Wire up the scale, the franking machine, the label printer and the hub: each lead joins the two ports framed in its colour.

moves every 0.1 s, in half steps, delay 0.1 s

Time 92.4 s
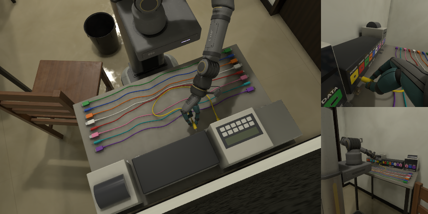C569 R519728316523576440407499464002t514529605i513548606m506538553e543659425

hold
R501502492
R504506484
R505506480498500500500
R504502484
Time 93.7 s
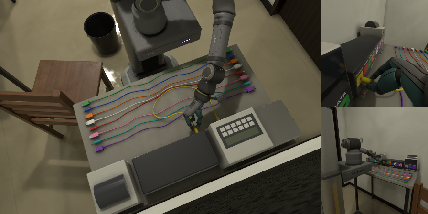C569 R521729312518576437404500471001t512530604i514549607m506538553e544667423

Rt503517493i502480491
Rt504519493i501478490
hold
R503500494500500500500
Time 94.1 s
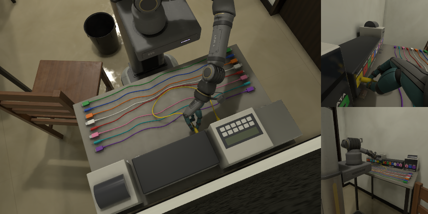C569 R521729312518576437404500472000t513530604i516549606m506538553e544667423

R501500492500502500500t504515495i502484494
R503500490500504500500t505516494i503484494
R504500488t505515495i503485495
R501500492501498496500t502506498i501493498
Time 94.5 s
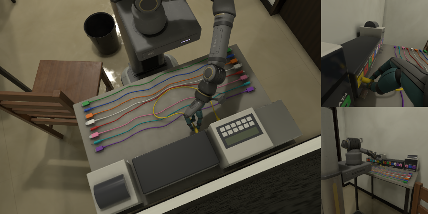C569 R521729311518576437404500473001t512530604i513548606m506538553e544667423

R498500498501494492500t500499500i499499499
R498500502501494492500t500498500i499500499
R498500502501496494500t501498500i500501499
Rt501498500i500501500
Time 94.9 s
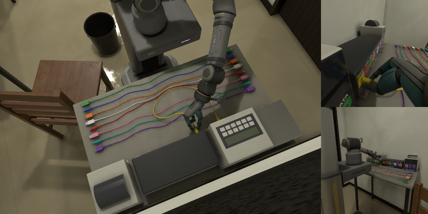C569 R522729311522575438404503471004t511528604i513550606m506538553e544663422

Rt501496500i500504500
Rt500494500i499508499m500501503
Rt501496500i500505499m500499506
Rm500498507
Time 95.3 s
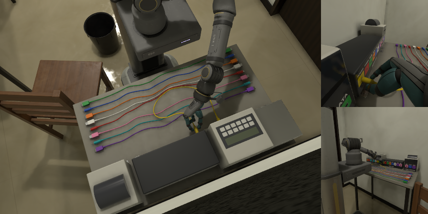C569 R522729311523575438405504470011t512523604i513556605m506538554e544663422

Rm500499504
R495498505503496490500i500499500
R490498513507492477500m499500502
R483498520511492465500
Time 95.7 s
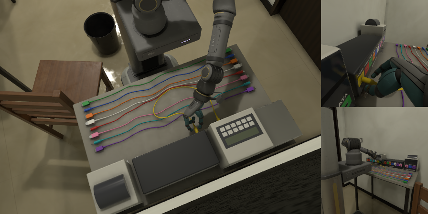C569 R522729312525575439405507469012t513522604i513557605m506537560e543656419

R481498521511490463500
R490494515506492473500m500500501
Rm500500501
R502494502501498494500
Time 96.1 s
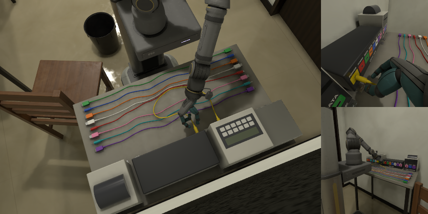C569 R519728315542572445410526465011t513522604i513556605m505536561e533634407

R500498500
hold
hold
R500504500496500516500
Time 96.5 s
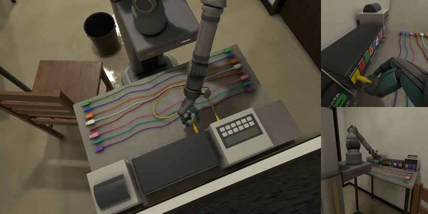C569 R520728316544571445411528465011t513522604i513556605m505536562e530631405

R500506500490502529500
R506506499484500540500
R508500497482500540500
R507500497488500529500
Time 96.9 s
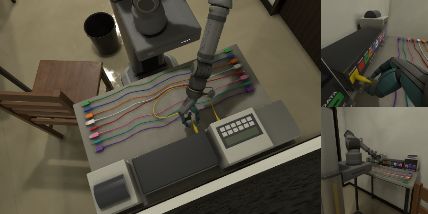C569 R520729316531574441407510464011t513522604i513556605m505536562e542655422

hold
hold
hold
hold
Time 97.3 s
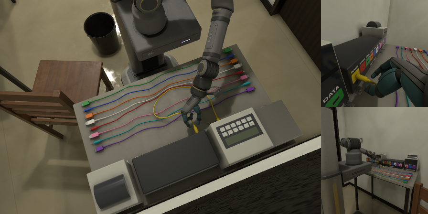C569 R520729315524575438407500464011t513522604i513556605m505536562e543663426

R499498496t500503500i500498500
R501498494498500500500t500505500i500496500
R501498494
Rt500504500i500496500
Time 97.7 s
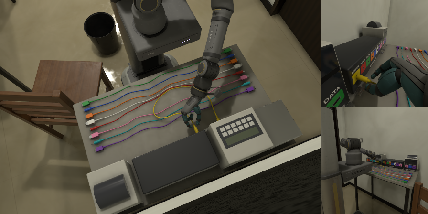C569 R520729315524574437407500464006t513526604i513553605m505536562e543664426

Rt500504500i500496500
R499500496t500504500i500496500
R501498492500502500500t500504500i501495500
R503498490500506500500t500504500i501495500
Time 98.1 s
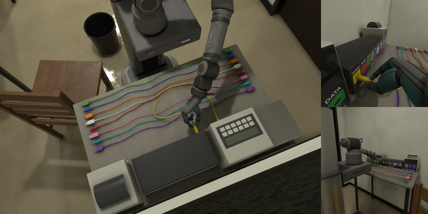C569 R521729314524574437407500464000t513530604i513549605m505536562e543664426

R506498489500508500500t500504500i500499500
R508498487500510500500t500502499i500497499
R508500485t501505498i501493498m500500499
R508500483500506498500t502505498i501491497m500500497
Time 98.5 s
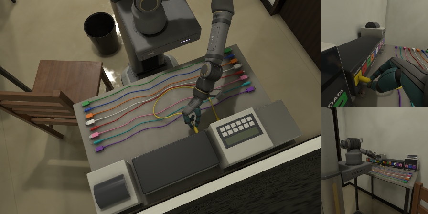C569 R521729313521574436405499469000t511532604i513549606m505537562e543668426

R504500484
R504500484t503505498i501492497m500500497
Rm500500497
hold
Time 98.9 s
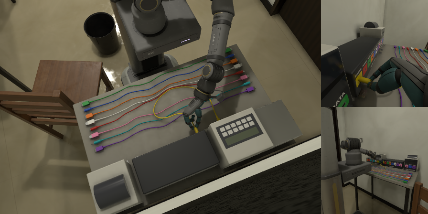C569 R521728313519574436404500471000t510532604i513548605m505537558e544669425

hold
R501500496498496500500t504505499i501494498
R495500505498492500500t501502500i500498500
R492496511500490500500t501500500i500501500m500500501
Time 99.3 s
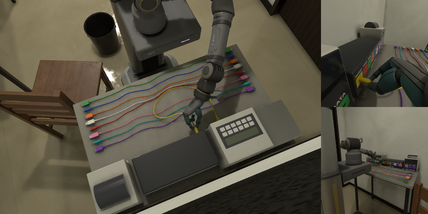C569 R521728313521574436405500469000t510531604i513549606m505537557e544668426

R488490512i500500499
R478480513502504500500t500499500i500501500e499484510
R462472511502516498500t500498500i500503500e499502508
R443468504502530498500t500493500i499507500m500500501e500516498
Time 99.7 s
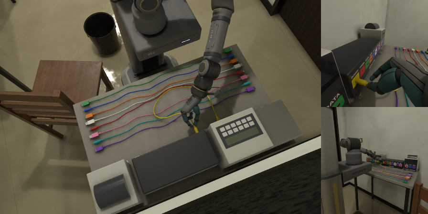C569 R518725315520574436405500470000t511531604i513549605m505537558e543665427

R427470500502538498500t501493500m500500502
R414476492504544499500m500499503
R407484487504546499500
R402492482504546499500t501498500m500500502
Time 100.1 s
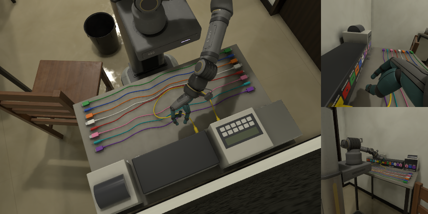C569 R506721315507575435400502491009t512524604i513555605m505536561e544667425

R400496480504546499500
R400496480502546498500
R402496478503544496500
R402496478503544496500
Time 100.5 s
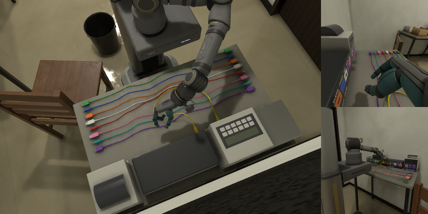C569 R488720311490577437402503519010t512523604i513555605m505536562e543669412

R400496478503544496500
R400498478503546496500
R400498478503546496500
R400504478503544496500e449520404
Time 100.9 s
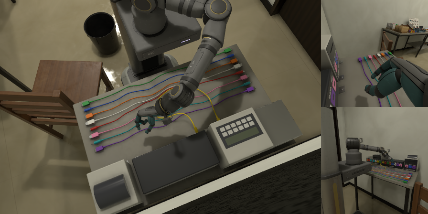C569 R467720307473578444413505549010t512523604i513555605m505537562e537671392

R400510478501544496500
R398518475501544496500
R400524476501544496500
R404530476501542496500
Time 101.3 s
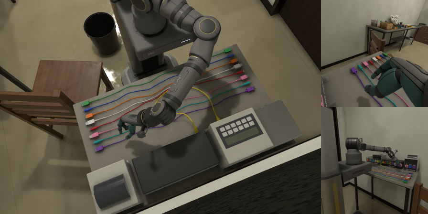C569 R449723303461580454429506571010t512523604i513555605m505537562e525675375

R414534478500538498500
R430530482500530498500
R445526486500522498500
R467514491
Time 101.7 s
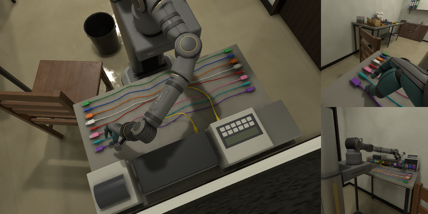C569 R436728300453580463445506583010t512523604i513555605m505537562e511677364

hold
hold
hold
hold
R500500500
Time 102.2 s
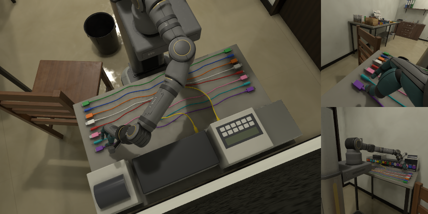C569 R434729300453581464447507585010t512523604i513555605m505537562e509678363

R502500500
R502500500500502500500
hold
hold
hold
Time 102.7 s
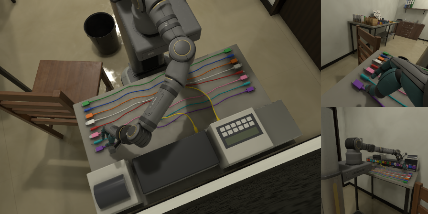C569 R434729300453581464448507585010t512523604i513555605m505537562e508678363

R493508495500498500500
R484520486
R475532478500498498500
R471538476500498498500
R476538482
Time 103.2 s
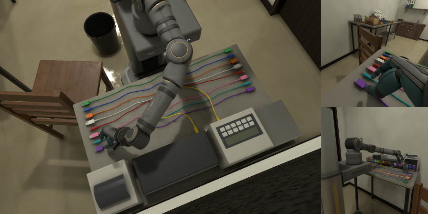C569 R431733297453581464447507584010t512523604i513555605m505537562e503680361

R485536490
R495526495
R498518498
hold
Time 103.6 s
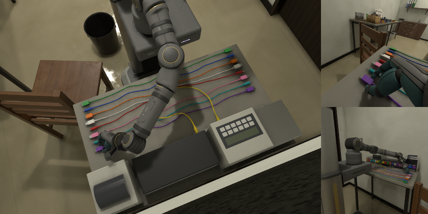C569 R429739295454581464446507584010t512523604i513556605m505537562e499682360

hold
Rt500500501
Rt500504501i500497501
hold
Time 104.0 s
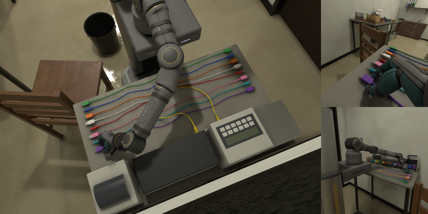C569 R429739295453581464446507584010t512523604i513555605m505537562e499682360

Rt500506500i500496500
Rt500502499i500497499
Rt501505498i501493498
Rt501509497i501489497m500500498
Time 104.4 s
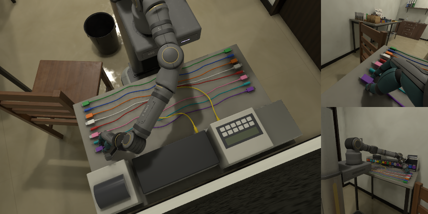C569 R429739296453581464446507584006t512526605i513553606m505537562e499682360

Rt501512496i501488496m500500497
Rt501511497
Rm500500497
hold
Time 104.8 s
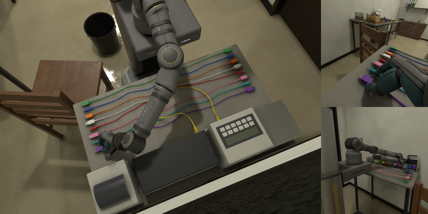C569 R429739295453581464446507584005t512527604i513552605m505537559e499682360

Ri502489497m500500497
hold
hold
R500492500498496500500t502518494i503482493m500500498
